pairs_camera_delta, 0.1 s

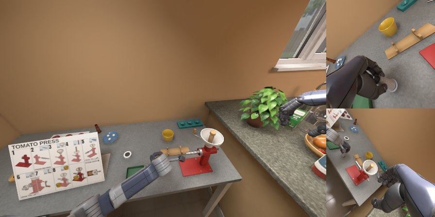R 399 53 320, 0 84 54, -56 -44 70, 42, tips 15 18 124, 21 76 125, 4 75 126, -12 76 122, -28 78 109. L -15 343 652, 0 84 54, 23 52 -82, 17, tips 15 -33 124, 21 -64 125, 4 -65 125, -13 -60 122, -28 -61 110. Base. Camera 723, 0 -84 -54

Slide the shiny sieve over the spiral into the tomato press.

R: position x=+0 y=+0 z=+0 grip=-1 thumb thumb_x=+0 thumb_y=+0 thumb_z=+0 index index_x=+0 index_y=+1 index_z=+0 middle middle_x=+0 middle_y=+0 middle_z=+0 ring ring_x=+0 ring_y=-1 ring_z=+0 little little_x=+0 little_y=+0 little_z=+0 | L: position x=+0 y=-14 z=-9 rotation rx=-0.1 ry=+0.0 rz=+0.0 grip=-15 thumb thumb_x=+2 thumb_y=-18 thumb_z=-6 index index_x=-1 index_y=+11 index_z=-4 middle middle_x=+1 middle_y=+7 middle_z=-3 ring ring_x=+0 ring_y=+0 ring_z=+0 little little_x=+0 little_y=-1 little_z=+0 | base forward=+0 left=+0 turn_left=+0.0
